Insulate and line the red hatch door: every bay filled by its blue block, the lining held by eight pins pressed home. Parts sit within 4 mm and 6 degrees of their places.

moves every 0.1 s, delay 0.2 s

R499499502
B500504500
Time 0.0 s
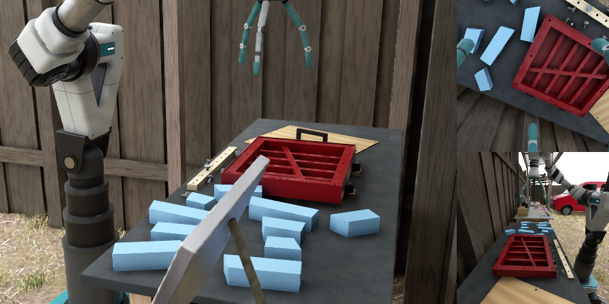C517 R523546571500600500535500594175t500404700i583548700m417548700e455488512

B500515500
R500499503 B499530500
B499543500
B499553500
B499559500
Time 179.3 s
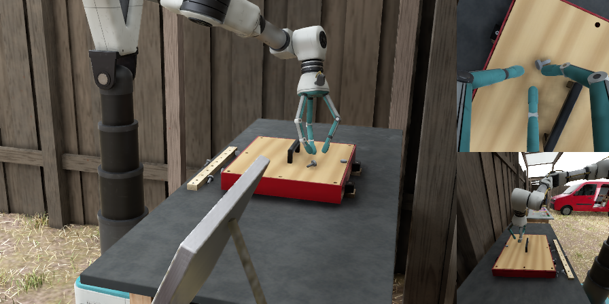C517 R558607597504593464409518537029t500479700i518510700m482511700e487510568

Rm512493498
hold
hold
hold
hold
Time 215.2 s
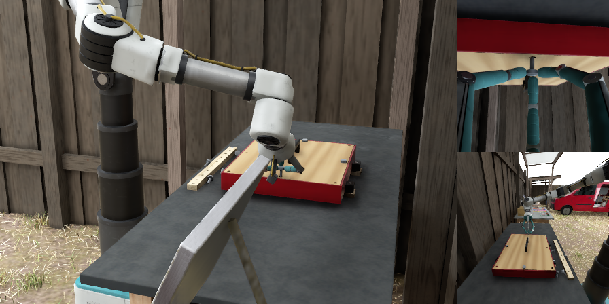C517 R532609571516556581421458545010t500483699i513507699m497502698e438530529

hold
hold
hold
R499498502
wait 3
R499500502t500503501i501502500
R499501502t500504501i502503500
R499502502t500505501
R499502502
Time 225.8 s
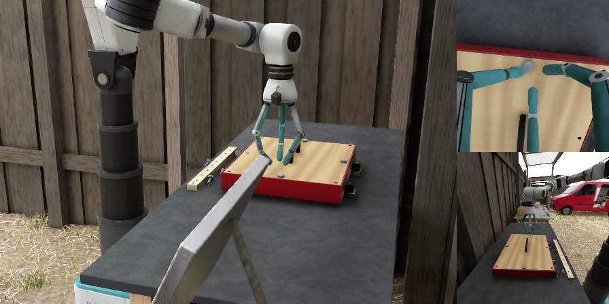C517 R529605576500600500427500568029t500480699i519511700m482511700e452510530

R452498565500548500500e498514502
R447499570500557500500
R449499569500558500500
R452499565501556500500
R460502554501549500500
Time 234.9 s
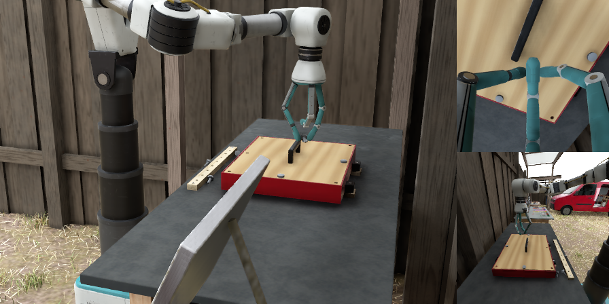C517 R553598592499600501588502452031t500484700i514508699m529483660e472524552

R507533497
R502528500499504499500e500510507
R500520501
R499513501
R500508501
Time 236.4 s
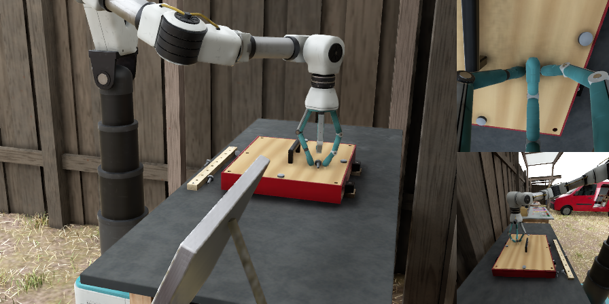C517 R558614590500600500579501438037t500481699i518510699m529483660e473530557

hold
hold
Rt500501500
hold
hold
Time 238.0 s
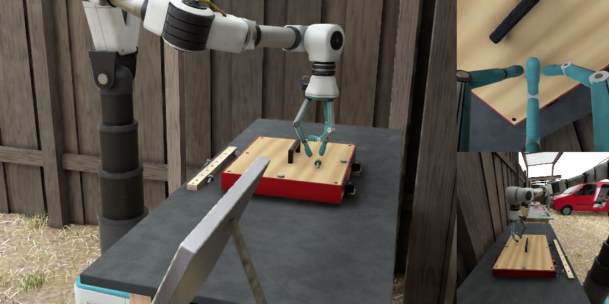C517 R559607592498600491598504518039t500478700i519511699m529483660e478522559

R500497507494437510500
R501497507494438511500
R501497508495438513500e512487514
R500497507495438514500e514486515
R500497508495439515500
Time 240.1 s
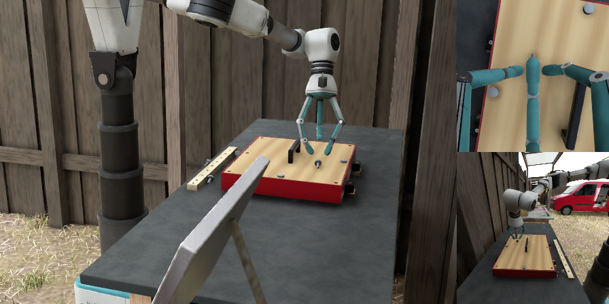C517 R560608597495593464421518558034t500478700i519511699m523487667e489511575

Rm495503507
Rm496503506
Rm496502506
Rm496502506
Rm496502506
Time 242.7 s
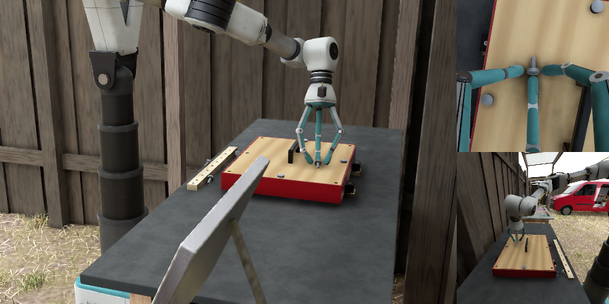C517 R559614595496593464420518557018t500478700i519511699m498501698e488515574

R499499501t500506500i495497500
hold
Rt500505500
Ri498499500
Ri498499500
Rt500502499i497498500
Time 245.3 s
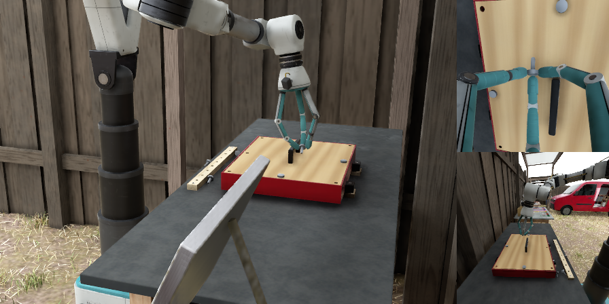C517 R540602591527596503443514581010t500484700i513507699m498501698e457512534

R425500480542518478500
R425502480544516480500
R426504481543514481500
R435506483536511485500
R446509486527508489500
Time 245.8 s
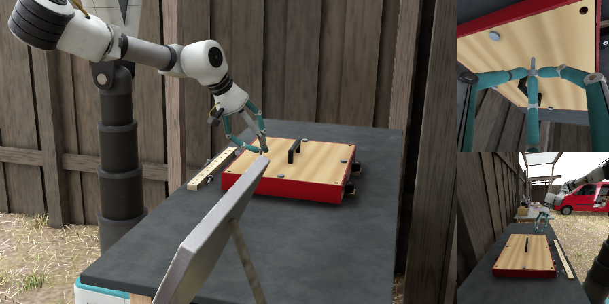C517 R515602586554574540461480590010t500484700i513507699m498501698e401515517

R462513491516504493500
R475516496509502497500
R486512500
R493507503
hold
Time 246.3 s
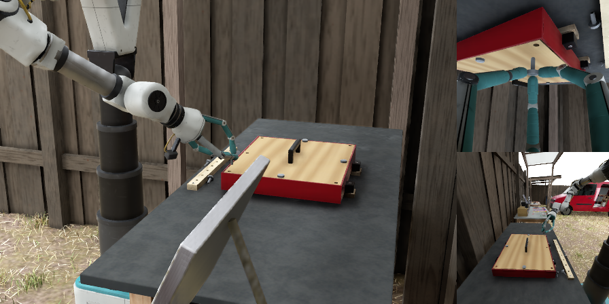C517 R501605581564557552465461585010t500484700i513507699m498501698e385511517

R498501504
hold
hold
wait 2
R499500505
hold
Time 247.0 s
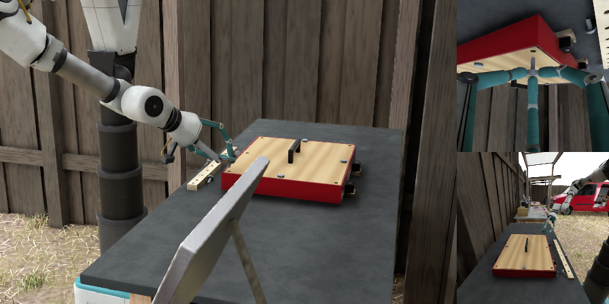C517 R500606581564557552465461585010t500484700i513507699m498501698e385511517

hold
hold
hold
R500502503499500499500
R500504502
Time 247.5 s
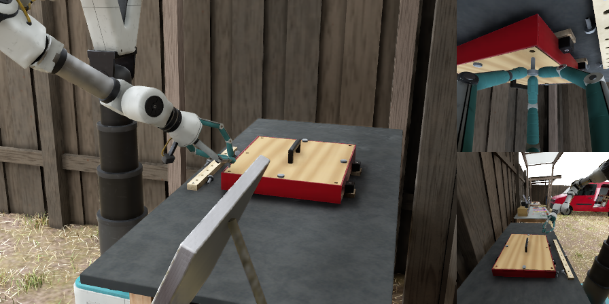C517 R500606582564557552465461585010t500484700i513507699m498501698e385512517

R499506502
R499506502
R499506503
R499505503
hold
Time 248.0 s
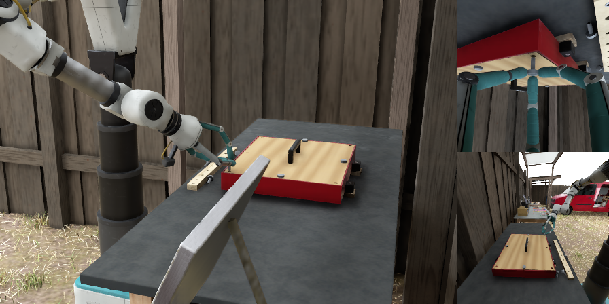C517 R500609582564556552464462585010t500484700i513507699m498501698e385514518

R499501503
hold
hold
hold
R499501504t500501499i500501500
Rt500501498
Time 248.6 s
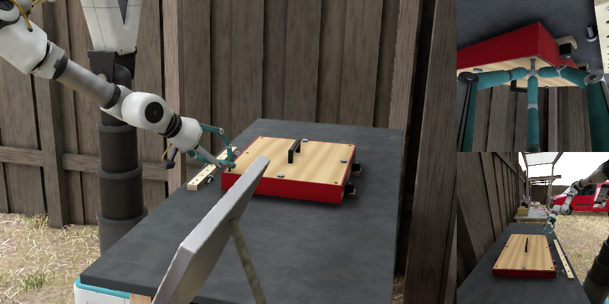C517 R500609582564556552464462585010t500484700i513507699m498501698e385514518

R499503504
R499502503i499498500
R499502503t500501500i498497500
Rt500501501i497496500
hold
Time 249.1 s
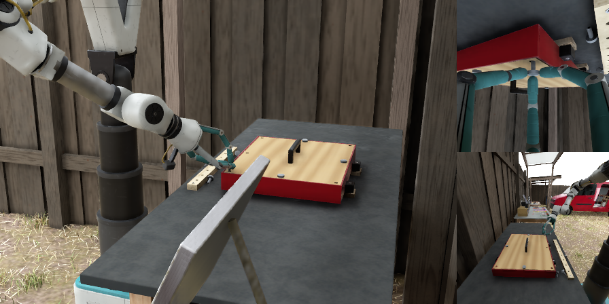C517 R500610582564556552464462585011t500485698i514509700m498501698e385515518

hold
hold
R498504503
R498508502
R498508502
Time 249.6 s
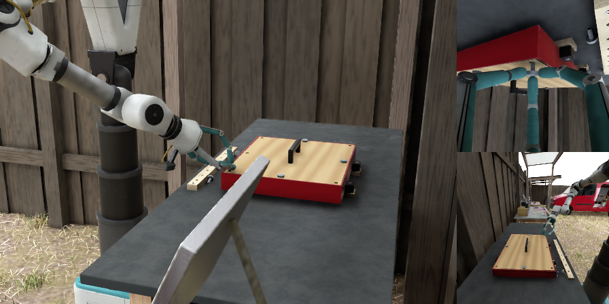C517 R500611582564556552464462585010t500484700i513508700m498501698e385516518

R498506502500500500500t500501500i502499499
Ri505497499
Ri507496498m503499499
R498502503t500501499i503498499m507497498
Rt500502499i502499501m510495497
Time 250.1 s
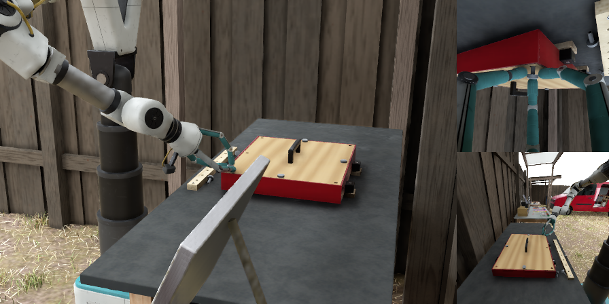C517 R500612582564556552464462585013t500484700i514507699m494503699e385517519

Ri500501503m512494496
Ri498502503m514493494
Ri498503503m518490491
Ri497503502m518489491
Rt500501500i498501499m518489491
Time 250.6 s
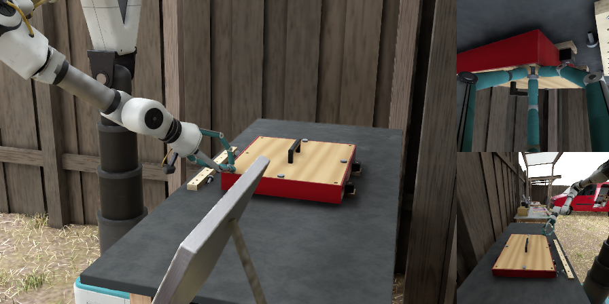C517 R500612582565556552464462585011t500485699i514509701m496503698e385517519

Ri500498498m517488491
Ri501498498
Rt500502500i501497497m517488490
hold
hold
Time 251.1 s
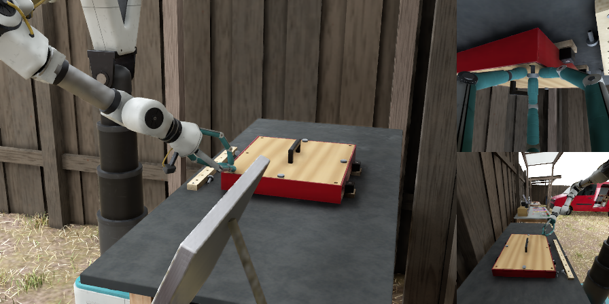C517 R500612582565555552464462585010t500484700i513509700m498501697e385517519

hold
hold
R497506500
R497508500
hold
hold
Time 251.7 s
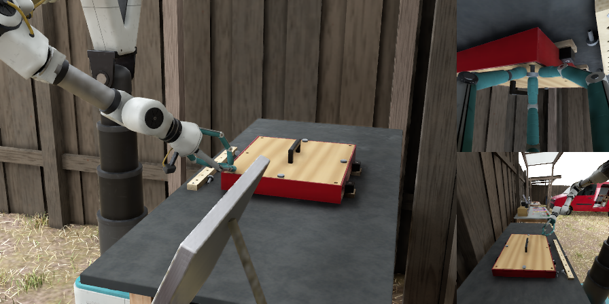C517 R501612582565555553464462585010t500484700i514508699m498501696e385517519

hold
Rt500501500i499500501m506497497
Rt500501500i500500501m502499499
Rt500499500i501500500m501500500
Rt500497500i502500499m501499500
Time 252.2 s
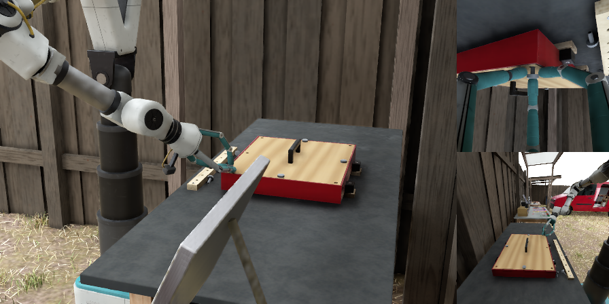C517 R500613582565555552464462585012t500485700i513509699m495504697e385517519

Rt500496500i504500499
R498504502t500495500i504501500m500499499
Rt500492501i507503501m496502500
Rt500491501i509503502m490506502
Ri511504502m487507502
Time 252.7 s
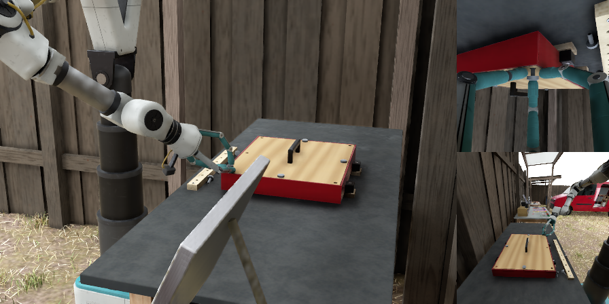C517 R500613582565555552464462585015t500484699i514510698m493504696e385517519

Rt500491502i511503503m491505502
R498503501t500491502i512503503m498501501
R498498501498500502500t500490502i513502503
R499492502496500505500t500490502i513502503
R501488503488500514500i513501502
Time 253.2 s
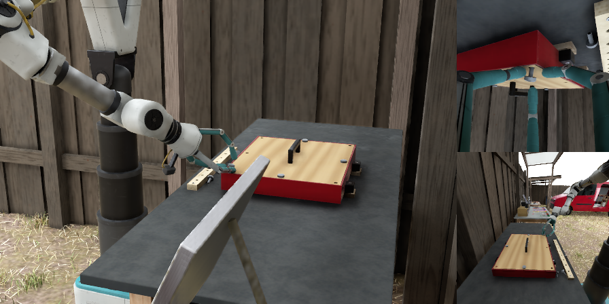C517 R500612582564556552464462585029t500480699i518513699m482511699e385517519

R504485506480500524500i510500501
R506483508474500532500t500501500i495498499
R506483509471500536500t500506499i490497499
R505484508470500538500i490497499
R505484508469500539500
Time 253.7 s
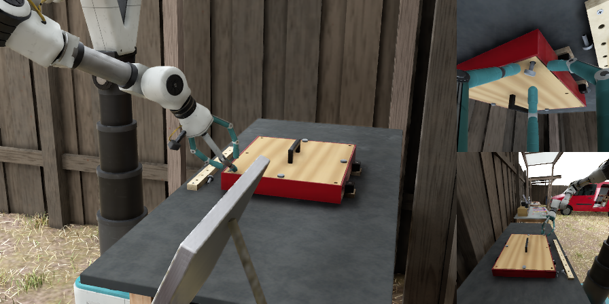C517 R501610583539587531476477594033t500477700i522512700m482510699e396515517

R506484508469499537500t500501500i497499500
R505486506477499527500t500501500
R502490504486499516500
hold
hold
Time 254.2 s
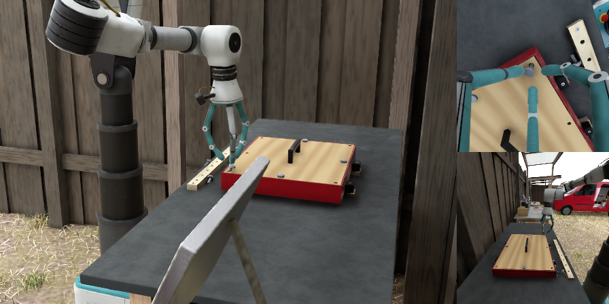C517 R501606583503600502480498598029t500479699i518510700m482510699e430520522

hold
hold
R506503500500500510500
R511507500500500519500
R516510500500500524500
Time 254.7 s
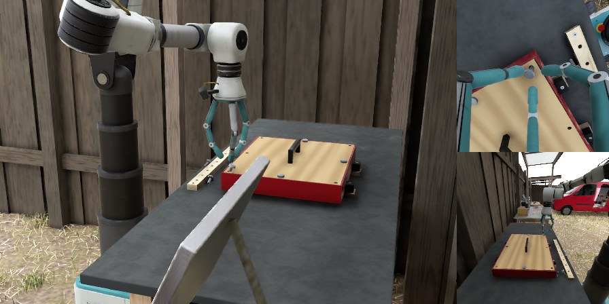C517 R500606582498600500480499598029t500479699i518510700m482510699e433520523

R515511501500500523500
R508512502500500516500
R501511502
R498508501
hold
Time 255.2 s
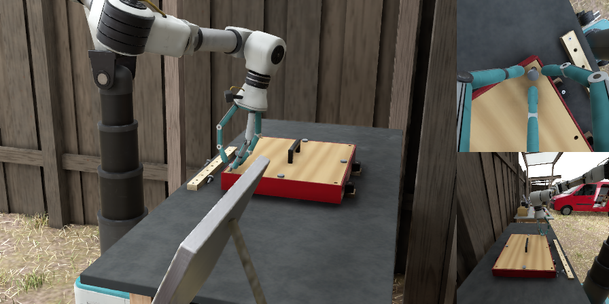C517 R503611582472596500481494598029t500479699i518510700m482510699e449522532

hold
hold
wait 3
R499499500
hold
hold
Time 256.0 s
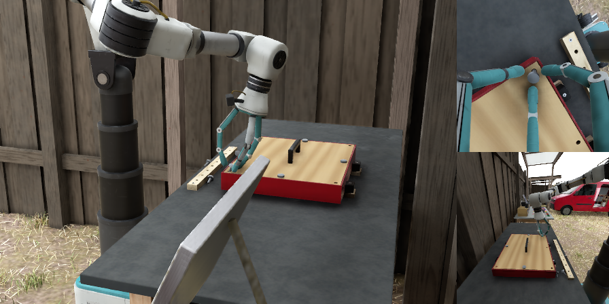C517 R503612582471596500480494598029t500479699i518510700m482510699e449522532

R500499500
hold
hold
hold
Rt500511500i489494500m510494500
Rm510494501
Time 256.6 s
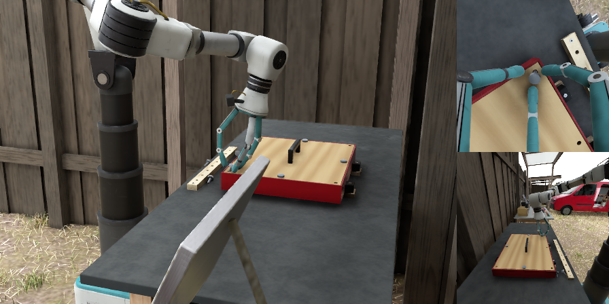C517 R503612581471596500481494598028t500480699i518510700m483510699e448522532

Rt500509500i490494500m510494500
Rt500506500i488493498m513494499
Rt500509499i485492496m515493497
Rt500512497i481491493m518492494
Rt500514495i480491492m521491492
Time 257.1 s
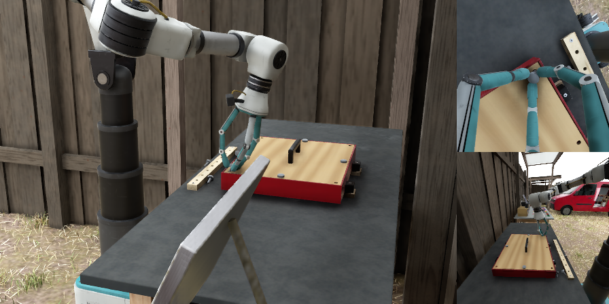C517 R503612581472596500481494598013t500488701i512506702m488506703e449522532

Rt500516493m521492492
Ri479492492
hold
hold
R499500499505500502500
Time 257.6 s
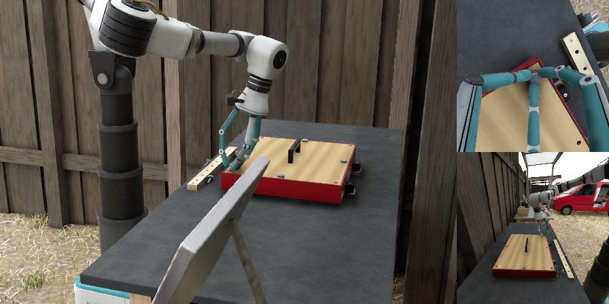C517 R503612581472596500481494598012t500492699i512509702m489509703e449522532

R500500497510500503500
R501500495514500504500
R501501494515500504500
R500502496511500503500
R500504498
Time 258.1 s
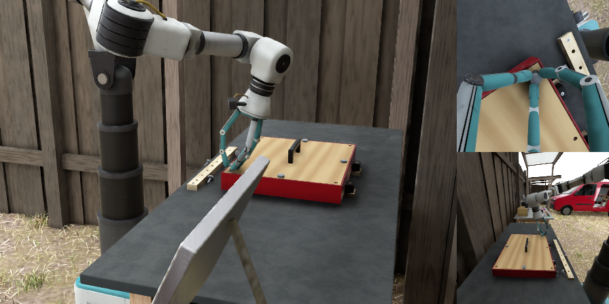C517 R503612580467593514481479596012t500493699i512509702m488509703e447523531

R499506500
R499508501
Rt500497501
Rt500495502m519488493
R498505501t500495503i478492492m516488494
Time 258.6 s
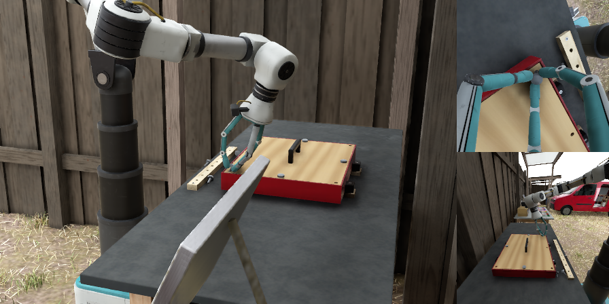C517 R503613580467593518481475595012t500492699i513508702m491510701e446523531

R498504500t500496503i481494493
R498504500t500497503i484495494
Ri486496496m515490495
hold
hold
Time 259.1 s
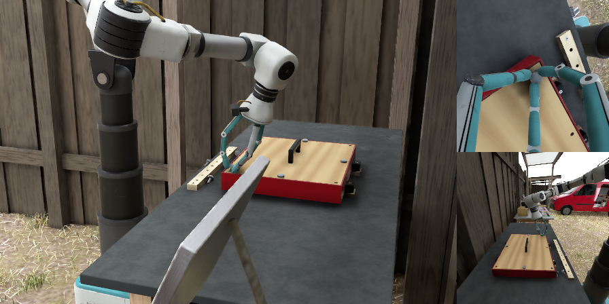C517 R503613580467593518481475595012t500491700i514508703m491509702e446523531

hold
Rt500500499i493498498m508495498
R497503501t500500499i499500500m501500500
R497498501t500499500i501500500m499500500
R496492501499500499500t500498501i501501500m498500500
R494486503494500491500t500497501i502501499m498500500
R491481505489500481500t500497500i502502499m498501500
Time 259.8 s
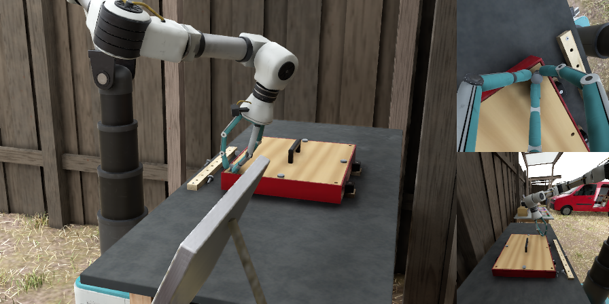C517 R503613580467593518481475595015t500491700i516508703m489510702e446523530

R486479507486500474500t500493500i504502499m495502499
R484480509486500472500t500490499i504503498m493502498
R487485509490500479500t500493499i501501498m495500498
hold
R498496505498500495500i499499499
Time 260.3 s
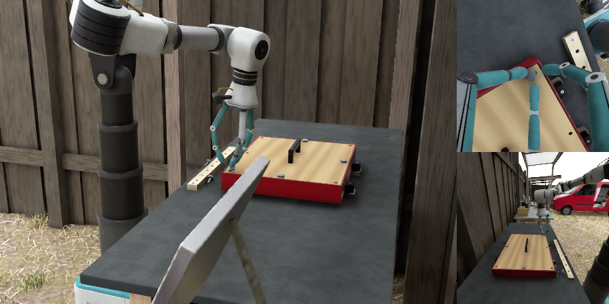C517 R501607580493600503477496597030t500480700i520511701m483512700e432520523

Ri499499499m500499500
hold
R499499501
hold
R502501499503500504500
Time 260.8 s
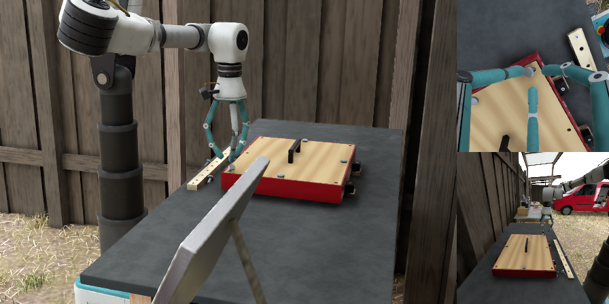C517 R500606581500600500477500597029t500479699i518510699m482511700e431520523

R506505496508500511500
R510508493513500517500
R511511493515500519500e523498508
R509512496513500515500
R504512500508500509500
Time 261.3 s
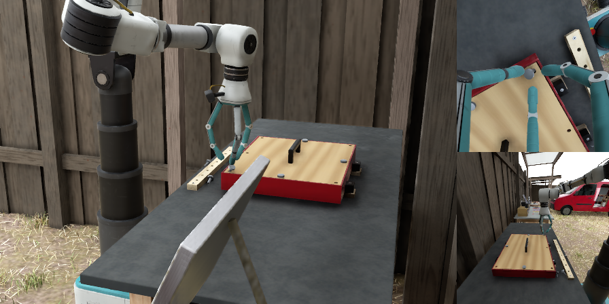C517 R501608580488599509478489597029t500479699i518510699m482510700e436520525

R500510502504500504500
R498506503
hold
hold
hold
